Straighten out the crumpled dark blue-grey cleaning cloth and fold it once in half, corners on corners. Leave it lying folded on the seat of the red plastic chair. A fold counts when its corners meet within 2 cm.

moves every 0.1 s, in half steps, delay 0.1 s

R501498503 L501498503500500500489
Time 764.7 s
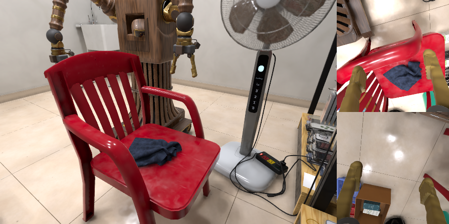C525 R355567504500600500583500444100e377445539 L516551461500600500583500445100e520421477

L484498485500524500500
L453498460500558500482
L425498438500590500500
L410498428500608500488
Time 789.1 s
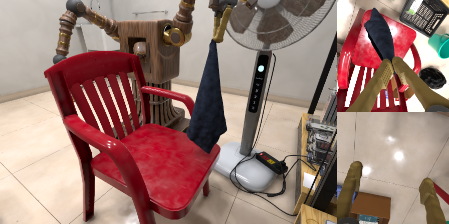C525 R355598504500600500583500444100e377476539 L538512411485596477515479403001e533439498

hold
hold
hold
hold
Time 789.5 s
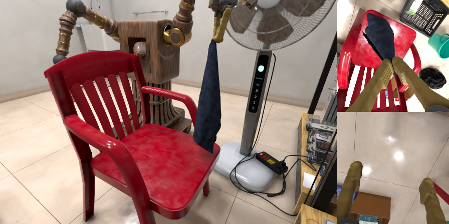C525 R355598504500600500583500444100e377476539 L538512411485596477515479403001e533439498

hold
hold
hold
hold
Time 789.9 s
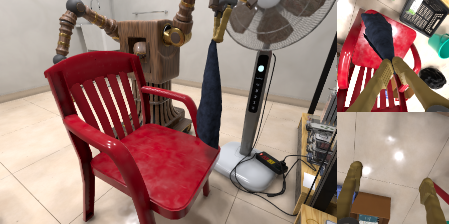C525 R355598504500600500583500444100e377476539 L538512411485596477515479403001e533439498

hold
hold
hold
hold
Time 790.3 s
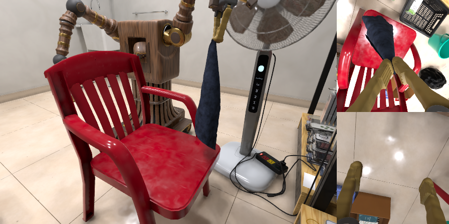C525 R355598504500600500583500444100e377476539 L538512411485596477515479403001e533439498

hold
hold
hold
hold
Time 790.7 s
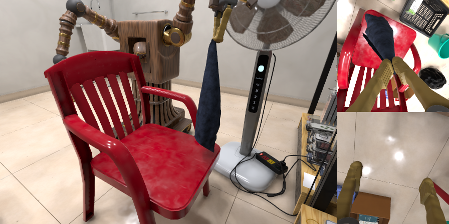C525 R355598504500600500583500444100e377476539 L538512411485596477515479403001e533439498

hold
hold
hold
hold
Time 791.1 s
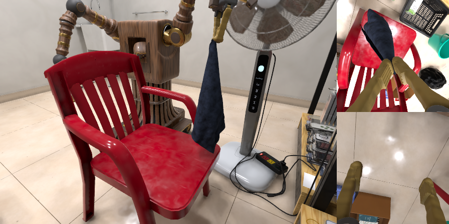C525 R355598504500600500583500444100e377476539 L538512411485596477515479403001e533439498

hold
hold
hold
hold
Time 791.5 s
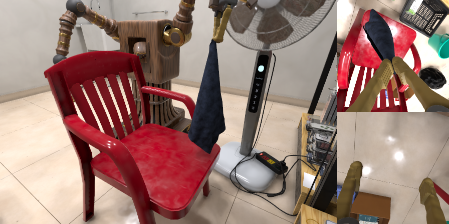C525 R355598504500600500583500444100e377476539 L538512411485596477515479403001e533439498

hold
hold
hold
hold
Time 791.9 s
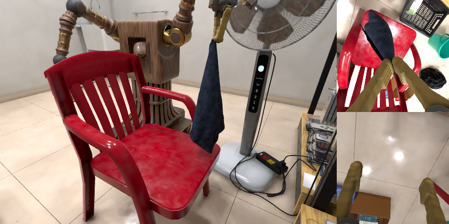C525 R355598504500600500583500444100e377476539 L538512411485596477515479403001e533439498

hold
hold
hold
hold
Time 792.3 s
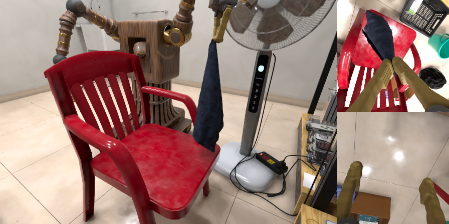C525 R355598504500600500583500444100e377476539 L538512411485596477515479403001e533439498

hold
hold
hold
hold
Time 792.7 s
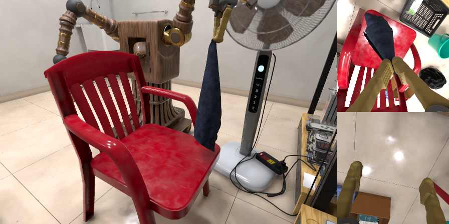C525 R355598504500600500583500444100e377476539 L538512411485596477515479403001e533439498

hold
hold
hold
hold
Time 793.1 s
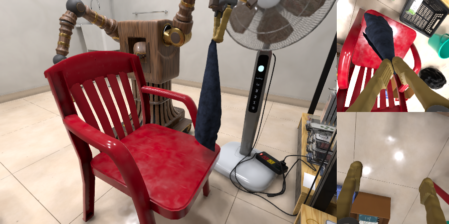C525 R355598504500600500583500444100e377476539 L538512411485596477515479403001e533439498

hold
hold
hold
hold
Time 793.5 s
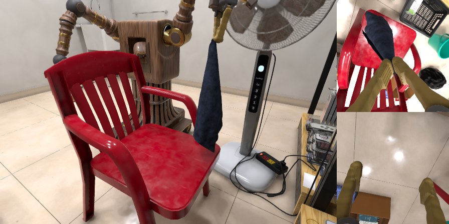C525 R355598504500600500583500444100e377476539 L538512411485596477515479403001e533439498

hold
hold
hold
hold
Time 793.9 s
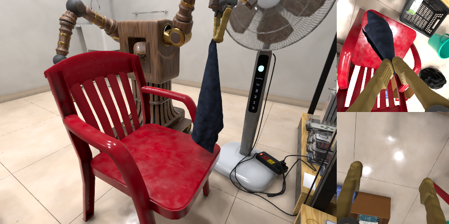C525 R355598504500600500583500444100e377476539 L538512411485596477515479403001e533439498

hold
hold
hold
hold
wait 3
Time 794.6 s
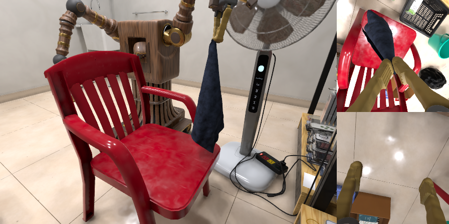C525 R355598504500600500583500444100e377476539 L538512411485596477515479403001e533439498

hold
hold
hold
hold
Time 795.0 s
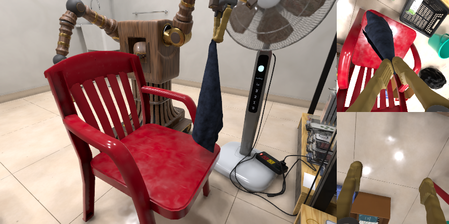C525 R355598504500600500583500444100e377476539 L538512411485596477515479403001e533439498

hold
hold
hold
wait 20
L496522511503482503500e460508471
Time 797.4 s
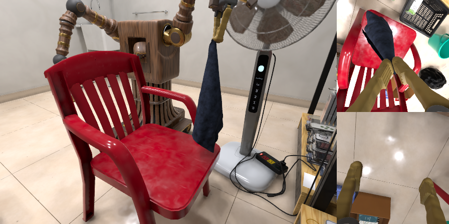C525 R355598504500600500583500444100e377476539 L538512411485596477515479403001e533439498

L489546522506464507500e442508468
L485566528509448510500e434508465
L483574532511442511500
L479578531513440511500
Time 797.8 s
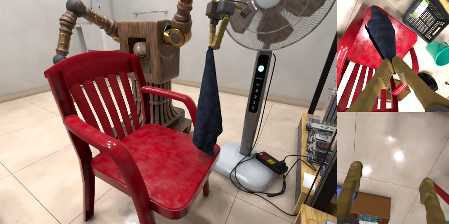C525 R355598504500600500583500444100e377476539 L536519414486596477533483407001e528439497

L472578528513442511500
L460576519510452508500
L448570512506466507500
L431566501
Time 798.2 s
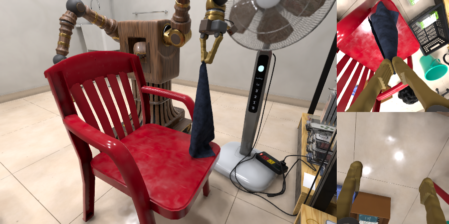C525 R355598504500600500583500444100e377476539 L532531417487597479559491420001e521440494

L419562492
L409562486
L401564483500498500500
L400568482
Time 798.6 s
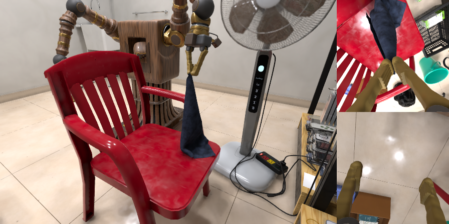C525 R355598504500600500583500444100e377476539 L519541415487597479564492423001e514442490

L399570479
L401572478499500504500
L404576477500498506500
L406580478499498508500
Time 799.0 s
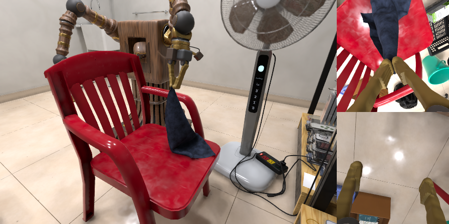C525 R355598504500600500583500444100e377476539 L503553412487597480564493424001e506448483

L408582477498496510500
L410584477498496510500
L411586476498496510500
L411588476497496512500
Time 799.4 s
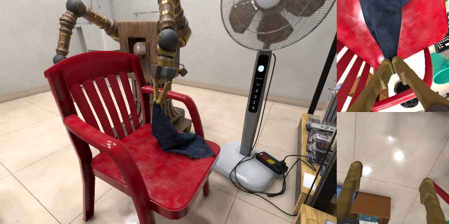C525 R355597504500600500583500444100e377476539 L488566408483596479566495425001e501456475

L411588476497496512500
L414584477497496512500
L421580477498496510500
L425578477498496510500
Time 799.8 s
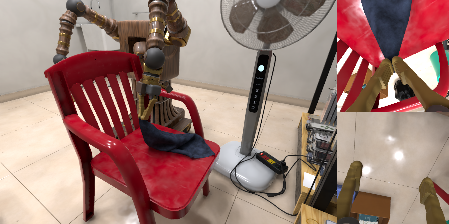C525 R355598504500600500583500444100e377476539 L474580404478595478568499426001e496467468

L429578478e446606468
L431578479498498506500e440610477
L433578480
L434578483
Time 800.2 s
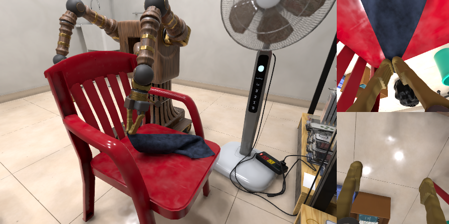C525 R355598504500600500583500444100e377476539 L463593400475594478569501428001e490480463

L438576482
L442574484
L446572485497500501510
L449568487497500501506
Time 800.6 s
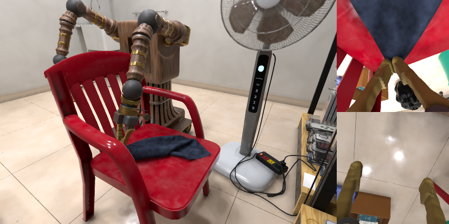C525 R355598504500600500583500444100e377476539 L452605396475594477569501428001e482495461

L452562490499500502529
L468538494
L483508500500500500530
L500460504
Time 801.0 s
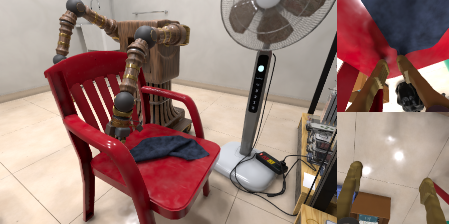C525 R355598504500600500583500444100e377476539 L445614394475594478569501428025e478509462

L511422511
L524394516
L538384524503496499507e500408515
L560390532511484494500e493416523
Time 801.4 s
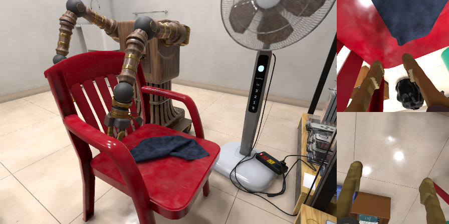C525 R355598504500600500583500444100e377476539 L446603396475594477569501428037e477501463

L583400541521472489508e486430529
L603410549528462483500
L614416554533458483507
L622418557533456481500
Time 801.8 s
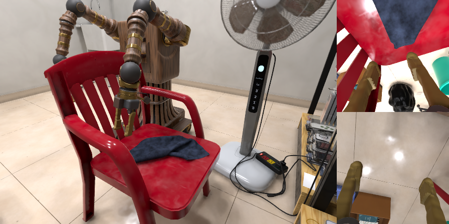C525 R355598504500600500583500444100e377476539 L459588402483597484578504438052e477484468

L624420557534456479507
L625420558536456480500
L619424558533458481500
L588444543525468486500
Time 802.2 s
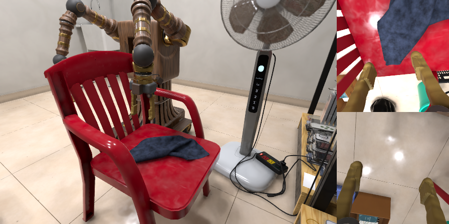C525 R355598504500600500583500444100e377476539 L477576410495600499591504459063e478474472

L552466527
L523484513509492495500
L510494506
hold
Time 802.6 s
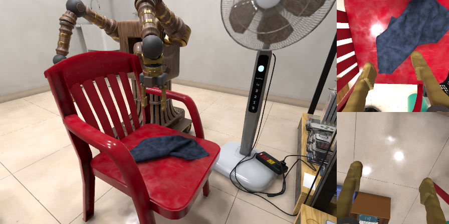C525 R355598504500600500583500444100e377476539 L486570414499600507595503469063e480470473

hold
L538476519509486493507e497518490
L569456533517476490500e503510493
L569454533517476490500
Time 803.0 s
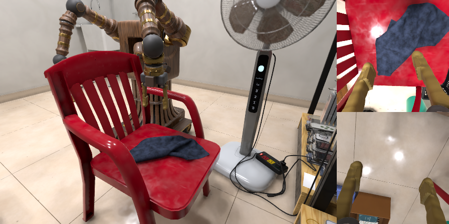C525 R355598504500600500583500444100e377476539 L488569415501599510596502472070e480470473

hold
hold
hold
hold
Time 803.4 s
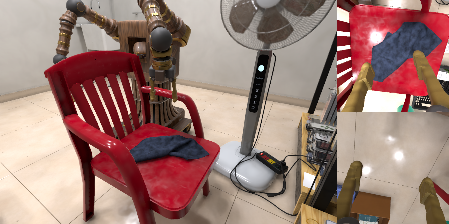C525 R355598504500600500583500444100e377476539 L495564418503599516598500481070e481469474

hold
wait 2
L498522510499536504491
L496544516497570507483
L494564521494600510500
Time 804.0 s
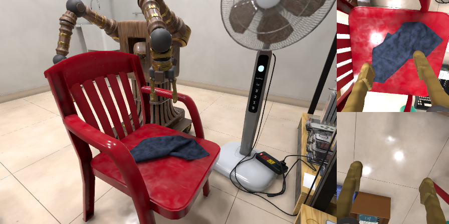C525 R355598504500600500583500444100e377476539 L495566419504599516596501473067e481469474

L493570523493612512484
L493572523491616512500
L493572523491618512491e527522470
L492576525491618512500e530526467
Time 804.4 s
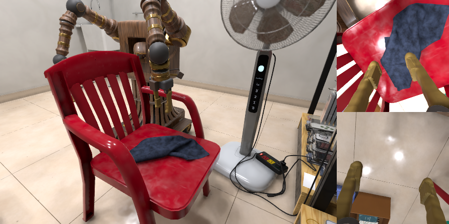C525 R355598504500600500583500444100e377476539 L494577422506599510564504424041e485468472

L492580527492618514491e537534461
L493584529492618514500e545542456
L496588533493612512497e549550453
L501590537494584509500e535560454
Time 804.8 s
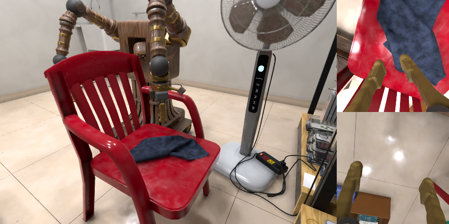C525 R355598504500600500583500444100e377476539 L493590426503600503505503400024e492470468

L506590539495552507500
L509596542
L514600542
L513594533
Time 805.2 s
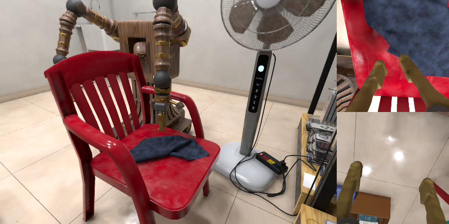C525 R355597504500600500583500444100e377476539 L493605432500600500476500403024e498477462

L509578521500500500490
L506552511
L504528506500500500489
L506512502
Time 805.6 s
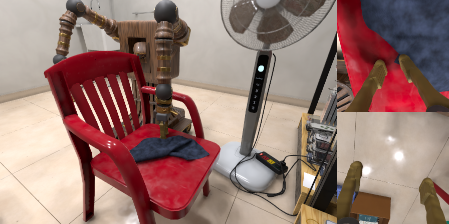C525 R355597505500600500583500444100e377476539 L494616435500600500475500403023e499488457

L507512503
hold
L505510504
L503510508503500499487
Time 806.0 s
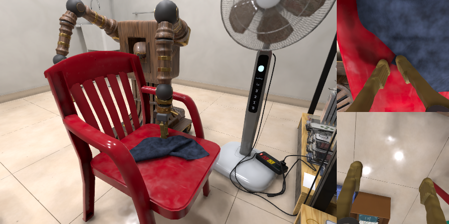C525 R355598505500600500583500444100e377476539 L495617434499600499475499403013e500488457

L501510509
hold
hold
hold
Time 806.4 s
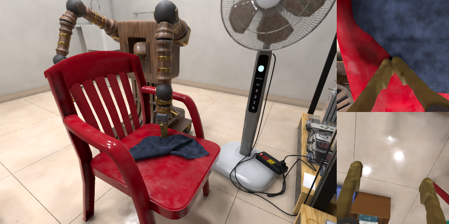C525 R355598505500600500583500444100e377476539 L494617435500600499475499403000e499488457

L499492502
L497478497
L495460490
L495444481
L492430476
